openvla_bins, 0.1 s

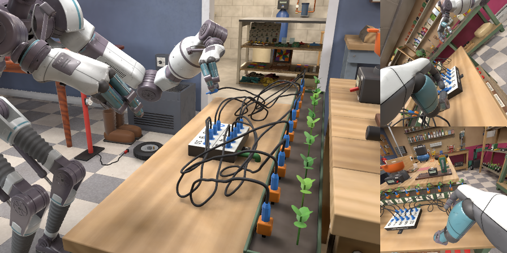R -147 -43 694, 39 52 76, 81 20 -56, 50, tips 21 9 154, 21 106 155, 9 55 93. L 81 -116 1096, 20 98 -4, 22 0 98, 1, tips 25 -41 134, 28 -68 136, 9 -56 78. Base. Camera 409, 0 -93 -37

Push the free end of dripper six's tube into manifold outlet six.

128 128 128 128 128 128 107 128 128 128 128 128 128 128 128 128 128 130 130 129 123 129 1 128 128 128 128 128 128 128 128 128 128 128 128
